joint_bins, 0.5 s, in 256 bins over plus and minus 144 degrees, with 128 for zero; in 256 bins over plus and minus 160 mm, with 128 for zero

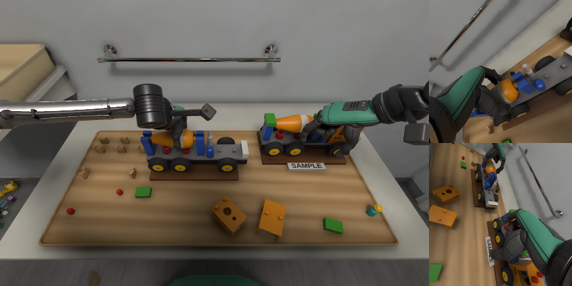R joints 117 86 -116 121 102 -49 -25, 429 -258 931, 0 -1 -100, 59 81 -1, 47, tips 15 5 124, 15 89 125, 7 44 74, -10 40 66, -22 40 59. L joints 93 46 -101 116 44 -71 81, 502 100 876, -1 1 -100, -100 1 1, 54, tips 15 -10 124, 24 -79 125, 6 -79 126, -10 -43 56, -22 -42 52. Torso joints 243. Base. Head 0 43. Camera 136 0 1290, 64 0 -77, 0 -100 0

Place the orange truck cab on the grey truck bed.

127 129 130 122 135 124 117 124 128 128 128 128 128 128 128 128 128 128 128 128 128 128 128 129 128 128 128 129 128 128 183 128 132 128 128 120 128 128 120 128 128 129 132 128 129 130 129 128 128 128 128 128
